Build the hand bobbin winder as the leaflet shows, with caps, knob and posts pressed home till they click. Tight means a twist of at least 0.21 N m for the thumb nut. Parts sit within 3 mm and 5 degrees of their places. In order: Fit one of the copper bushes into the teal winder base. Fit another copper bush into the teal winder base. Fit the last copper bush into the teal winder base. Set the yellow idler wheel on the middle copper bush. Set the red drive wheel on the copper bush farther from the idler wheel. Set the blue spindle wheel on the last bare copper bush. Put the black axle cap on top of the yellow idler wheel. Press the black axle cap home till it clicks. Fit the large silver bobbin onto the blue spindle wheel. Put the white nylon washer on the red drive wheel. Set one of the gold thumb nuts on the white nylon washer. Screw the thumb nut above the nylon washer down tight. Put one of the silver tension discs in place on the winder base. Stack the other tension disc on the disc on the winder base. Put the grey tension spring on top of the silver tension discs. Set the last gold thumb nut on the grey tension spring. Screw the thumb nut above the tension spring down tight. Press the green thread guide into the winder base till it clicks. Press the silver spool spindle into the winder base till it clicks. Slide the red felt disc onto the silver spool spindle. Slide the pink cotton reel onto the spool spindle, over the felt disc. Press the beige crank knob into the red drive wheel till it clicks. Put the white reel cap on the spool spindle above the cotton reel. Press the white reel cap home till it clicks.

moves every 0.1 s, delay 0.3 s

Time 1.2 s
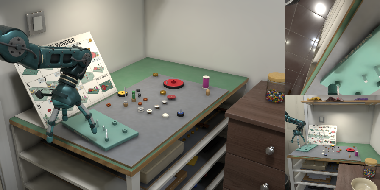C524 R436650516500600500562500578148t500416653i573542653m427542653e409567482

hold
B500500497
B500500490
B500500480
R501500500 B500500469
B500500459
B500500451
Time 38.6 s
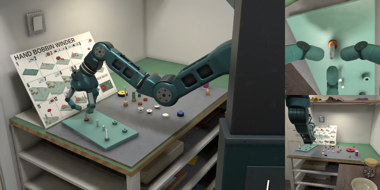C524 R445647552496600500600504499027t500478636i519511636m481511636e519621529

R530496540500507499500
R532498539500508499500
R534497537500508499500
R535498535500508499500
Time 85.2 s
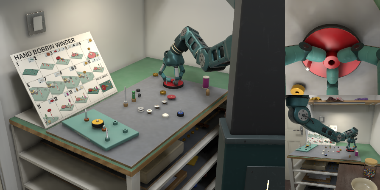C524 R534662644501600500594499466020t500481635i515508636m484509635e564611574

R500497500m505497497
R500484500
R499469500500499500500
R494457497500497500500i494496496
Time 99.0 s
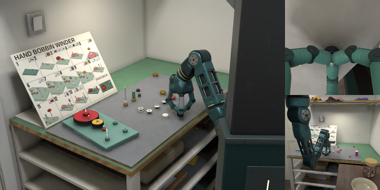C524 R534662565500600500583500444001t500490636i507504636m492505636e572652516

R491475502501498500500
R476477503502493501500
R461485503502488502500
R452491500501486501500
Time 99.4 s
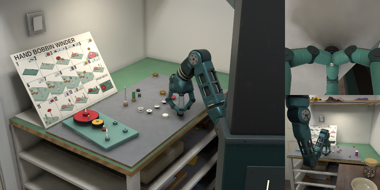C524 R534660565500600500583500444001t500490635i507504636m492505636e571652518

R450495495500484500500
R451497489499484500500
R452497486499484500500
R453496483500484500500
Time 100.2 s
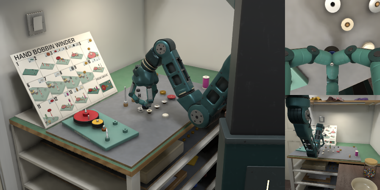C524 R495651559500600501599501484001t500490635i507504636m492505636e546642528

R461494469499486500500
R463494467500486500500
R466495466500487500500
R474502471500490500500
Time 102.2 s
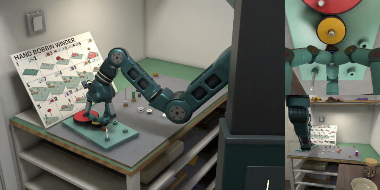C524 R463654533503600500597498524001t500490636i507504636m492505636e529634519

R500504500
R500504500
R500503500
hold
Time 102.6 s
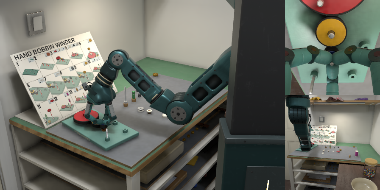C524 R463655533502600500597498524001t500490636i507504636m492505636e530635519

hold
Rt500502498i496498496m505497496
Rt500501499i499499499m502499499
Rt500499500i501500500m499500500
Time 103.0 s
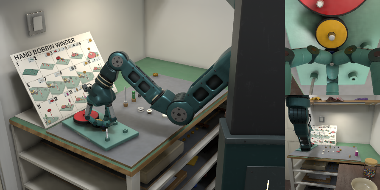C524 R463656533502600500597498524001t500490636i507504636m492505636e530635519

Rt500499500i501501500m499501500
Rt500498500i502501500m498501500
Rt500497500i502501500m498501500
Rt500493500i506504500m494503500
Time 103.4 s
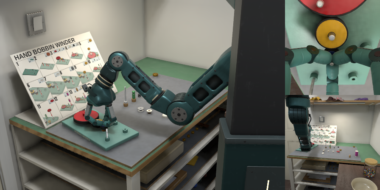C524 R463656533502600500597498524004t500489636i508505636m491505636e530635519

Rt500490500i510506500m490505500
hold
hold
hold
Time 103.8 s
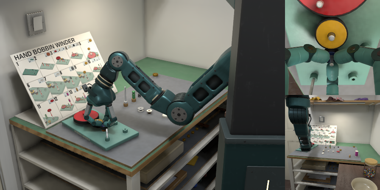C524 R463656533502600500597498524016t500483636i513508636m486508636e530635519

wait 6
R500499500
R500496500
R500486500
R500475504
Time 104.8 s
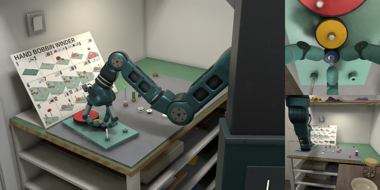C524 R463656533502600500597498524028t500478636i519511636m481511636e530635519

R498471518500501500500
R496475532500502500500
R497485544500503500500
R498493550501504500500
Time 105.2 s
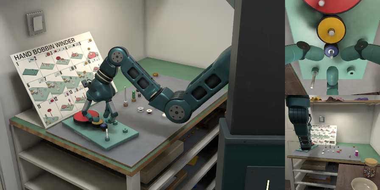C524 R462649534502600500597498524028t500478636i519511636m481511636e526631522

R500497552501504500500
R503497551501504500500
R507497551501504501500
R509497551501504501500
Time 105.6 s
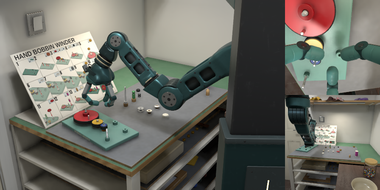C524 R461643554502600501598498519028t500478636i519511636m481511636e524624533

R511497550501504501500
R514497550501504501500
R517497549501504501500
R519496548500504501500
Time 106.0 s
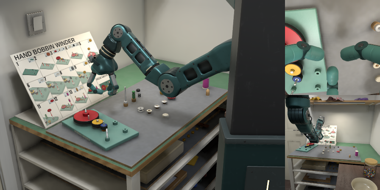C524 R464642576502600501599498513028t500478636i519511636m481511636e526617545

R521496547500505501500
R523496545501505501500
R526497544501505501500
R528500543501505501500
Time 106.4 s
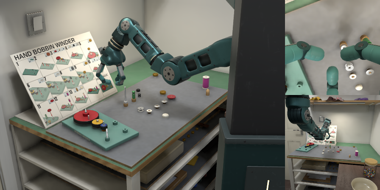C524 R471641597501600501600499507028t500478636i519511636m481511636e530610556

R529507541501504501500
R528517537501504501500
R524530529501504501500
R518539520501503501500
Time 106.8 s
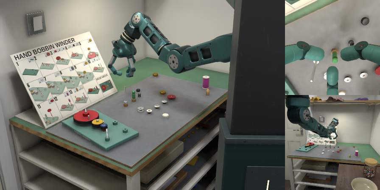C524 R483640616499600502600501499028t500478636i519511636m481511636e537604565

R510539511
R504531505
R501517501
R500505500
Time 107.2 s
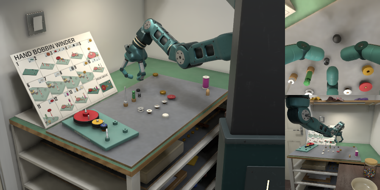C524 R492654628498600502600502495028t500478636i519511636m481511636e543605568

hold
hold
R500508499
R499516499
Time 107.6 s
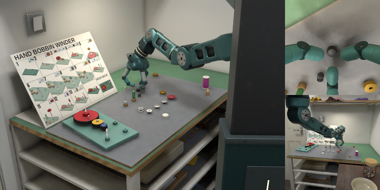C524 R492660629498600503600502495028t500478636i519511636m481511636e543606568

R499515499
R500508500
hold
hold
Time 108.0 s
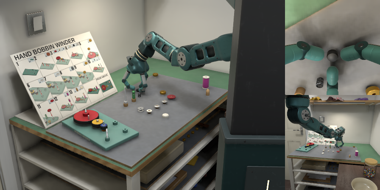C524 R492665628498600503600502495028t500478636i519511636m481511636e543606568

R500500500
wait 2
Rt500503500i498499500m502499500
Rt500506500i496498500m504498500
hold
Rt500504500i496498500m504498500
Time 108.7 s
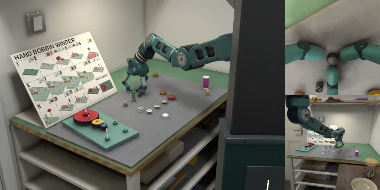C524 R492666628498600503600502495028t500478636i519511636m481511636e543606568

Rt500503500i496498500m504498500
Rt500503500i496498500m504498500
Rt500499500i499500500m501500500
Rt500501498i497498497m503498497
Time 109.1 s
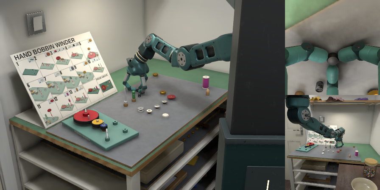C524 R492666628498600503600502495017t500484636i515509636m485509636e543606568

Rt500503497i494497495m506497495
Rt500505496i492496494m508496494
Ri493496496m507496496
Rt500505498
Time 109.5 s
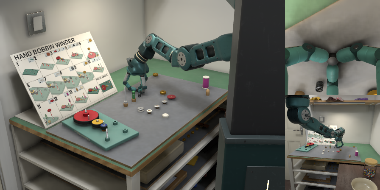C524 R492666628498600503600502495015t500484636i514508636m486508636e543606568

hold
hold
Ri493496495m508496495
R500498500
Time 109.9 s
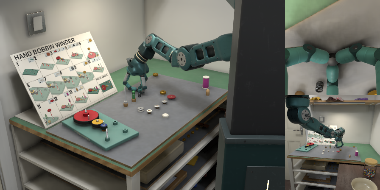C524 R492666628498600503600502495013t500486635i512507635m487507636e543606568

R500485500
R499471499
R495459495500499500500
R490454489500497500500
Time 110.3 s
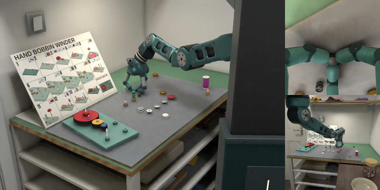C524 R492666628498600503600502495012t500486635i513507635m487507636e543606568

R482459480500494500500
R474469470499491500500
R470483463499489500500
R468494459499488500500
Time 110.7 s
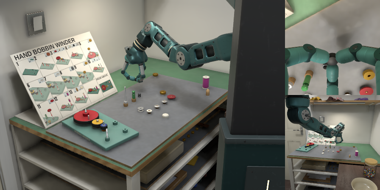C524 R490650626498600503600502497012t500486635i513507635m487507636e542605568

R470501456499488500500
R472503455500488501500
R474505454500487500500
R476505453499487500500
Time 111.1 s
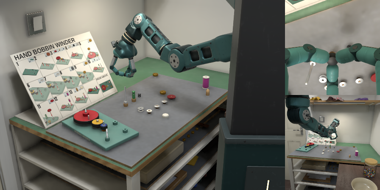C524 R476641609497600502599502514012t500486635i513507635m487507636e533607560

R479505452499487500500
R481506451499487500500
R483505450500487500500
R486504449500487500500
